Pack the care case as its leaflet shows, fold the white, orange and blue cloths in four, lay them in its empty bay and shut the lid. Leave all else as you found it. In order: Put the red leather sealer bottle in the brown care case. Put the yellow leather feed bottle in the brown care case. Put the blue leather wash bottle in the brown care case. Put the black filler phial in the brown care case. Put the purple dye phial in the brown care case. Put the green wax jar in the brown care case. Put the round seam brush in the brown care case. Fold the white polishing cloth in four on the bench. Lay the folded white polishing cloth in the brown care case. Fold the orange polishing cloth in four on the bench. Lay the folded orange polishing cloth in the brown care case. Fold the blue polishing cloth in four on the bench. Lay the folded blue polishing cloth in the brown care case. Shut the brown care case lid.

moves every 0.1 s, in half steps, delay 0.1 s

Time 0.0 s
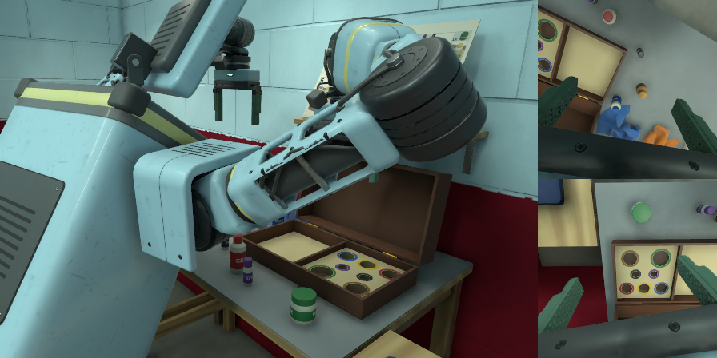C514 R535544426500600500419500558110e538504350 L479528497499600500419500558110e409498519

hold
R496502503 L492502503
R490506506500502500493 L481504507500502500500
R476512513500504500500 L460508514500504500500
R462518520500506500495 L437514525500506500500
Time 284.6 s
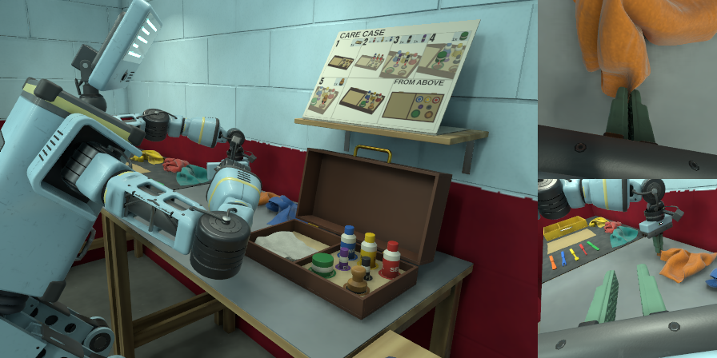C514 R465567540476514596597500525024e479572411 L467609631500600500428500430002e393540609

L495424482494500495500e477448511
L494426480492500494500
L492426479493500492500
L493426477491500491500
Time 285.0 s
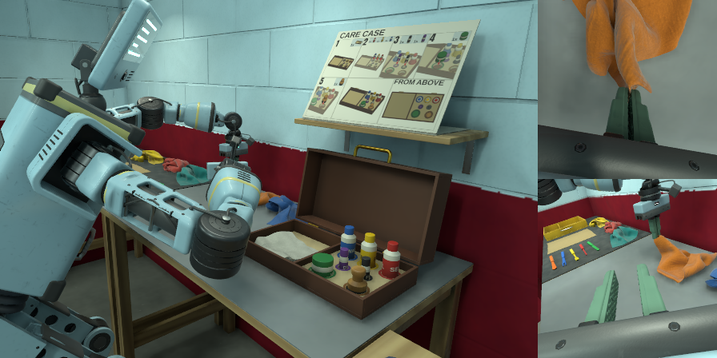C514 R465567540476514596597500525024e479572411 L466592627504600496428500430002e388530612

L492424479491500491500
L491426476490500493500
L491426476492500494500
L490426475492500494500
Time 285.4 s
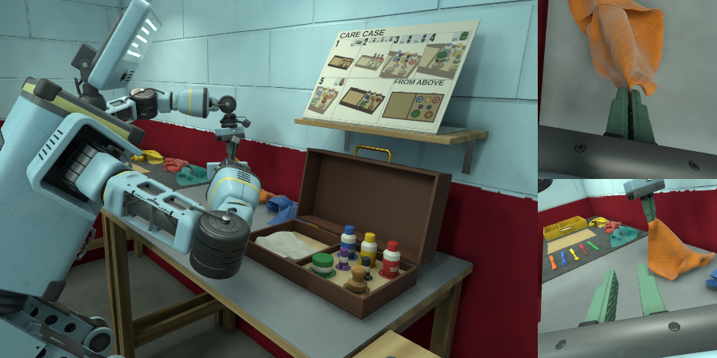C514 R465567540476514596597500525024e479572411 L464576622510599490429500430002e382522614

L488426474493500492500
L485430471493500492500e471464504
L484432468492500494500e473464501
L482432467492500494500
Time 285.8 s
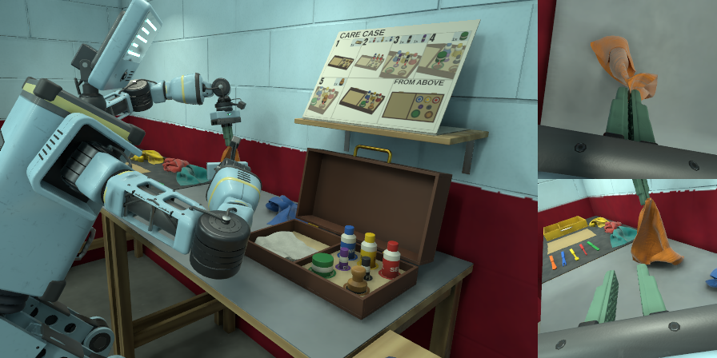C514 R465567540476514596597500525024e479572411 L462560616516598485429500430002e376514614

L481434466492500494500
L479434466494500495500
L478434463494502493500
L478432463494502493500
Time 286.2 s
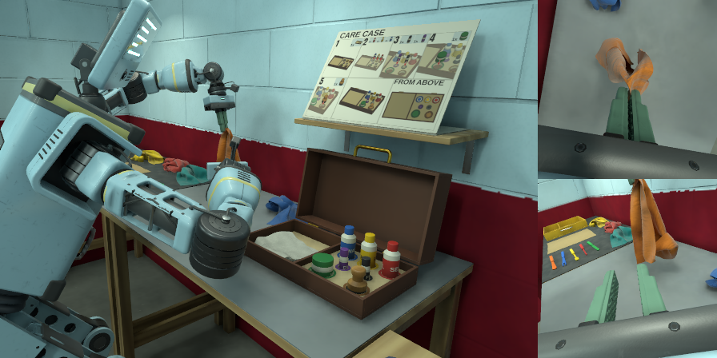C514 R465567540476514596597500525024e479572411 L458546608520596480429500430002e370508615

L478434463492500494500
L478438463492500494500
L474442461494500495500e478492505
L470446457494500495500e480502510
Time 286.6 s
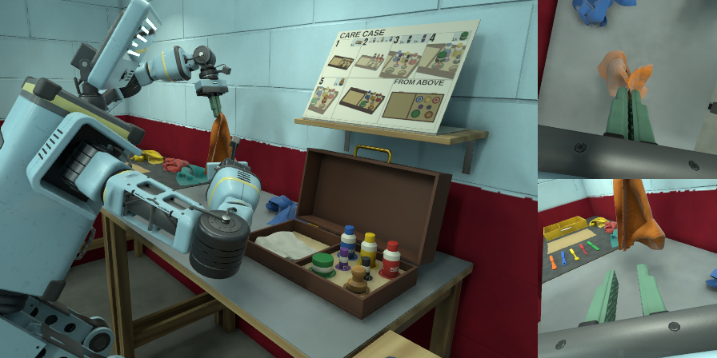C514 R465567540476514596597500525024e479572411 L453532600525594475429500430002e365504615

L466454455492500494500e478506514
L465462457494500495500e478508514
L472472467495500496500e483506512
L482486478
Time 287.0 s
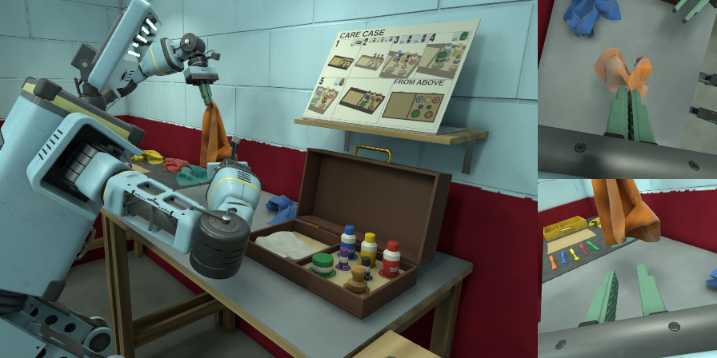C514 R465567540476514596597500525024e479572411 L446522591529591471429500430002e360506617

L492494489
L499498497498500499500
hold
hold
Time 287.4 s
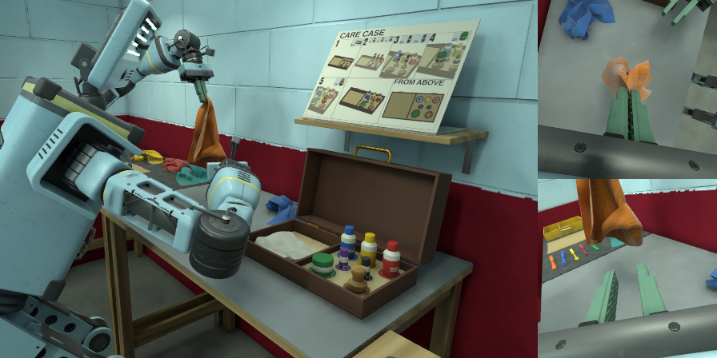C514 R465567540476514596597500525024e479572411 L444521589530591470429500430002e360506618

hold
hold
hold
hold
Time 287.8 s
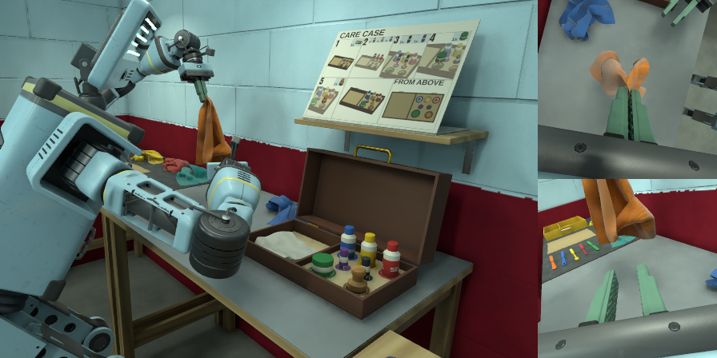C514 R465567540476514596597500525024e479572411 L444521589530591470429500430002e360506618

hold
hold
hold
hold
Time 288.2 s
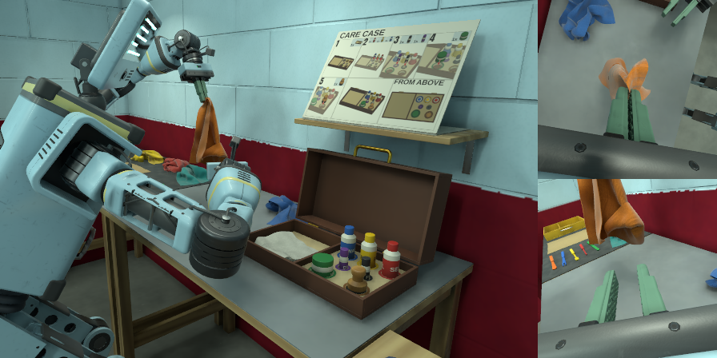C514 R465567540476514596597500525024e479572411 L444521589530591470429500430002e360506618

hold
hold
hold
hold
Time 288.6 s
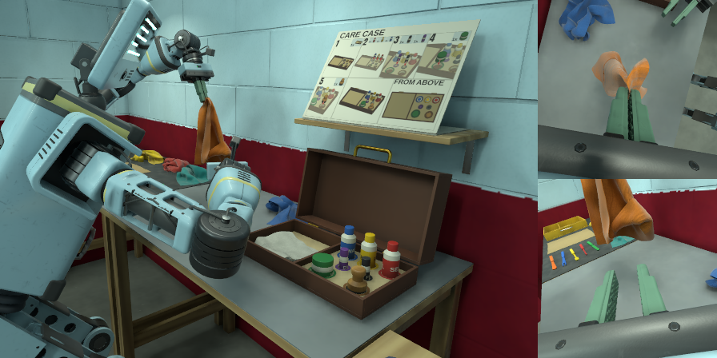C514 R465567540476514596597500525024e479572411 L444521589530591470429500430002e360506618

hold
hold
hold
hold
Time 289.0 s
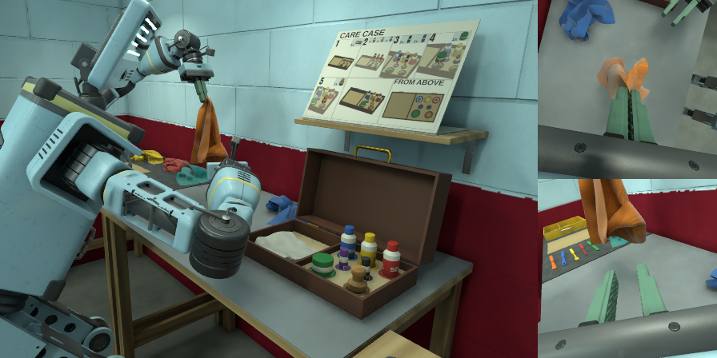C514 R465567540476514596597500525024e479572411 L444521589530591470429500430002e360506618

hold
hold
hold
hold
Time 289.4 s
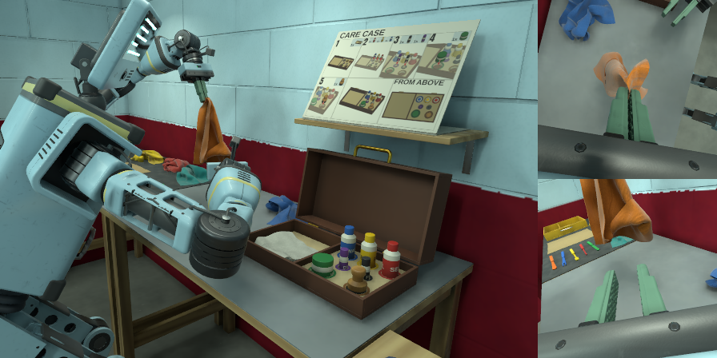C514 R465567540476514596597500525024e479572411 L444521589530591470429500430002e360506618

hold
hold
hold
hold
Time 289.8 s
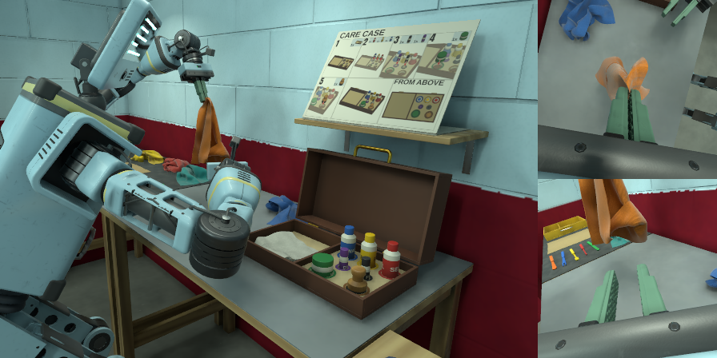C514 R465567540476514596597500525024e479572411 L444521589530591470429500430002e360506618

hold
hold
hold
hold
